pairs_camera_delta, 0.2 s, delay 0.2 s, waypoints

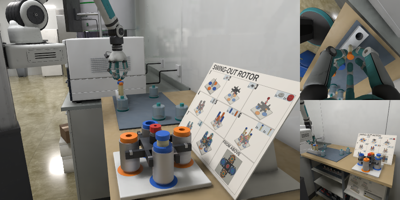R -179 -134 1377, 3 96 26, 100 -1 -6, 30, tips 0 -23 147, 22 -7 147, 13 19 147, -13 19 146, -22 -7 146. Base. Camera 376, -3 -96 -27

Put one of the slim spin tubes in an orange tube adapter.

position x=+0 y=+15 z=+6 rotation rx=+0.6 ry=-0.2 rz=+0.2 grip=-26 thumb thumb_x=+0 thumb_y=+9 thumb_z=+0 index index_x=-8 index_y=+3 index_z=+0 middle middle_x=-5 middle_y=-7 middle_z=+0 ring ring_x=+5 ring_y=-6 ring_z=+0 little little_x=+7 little_y=+3 little_z=+0 | base forward=+0 left=+0 turn_left=+0.0
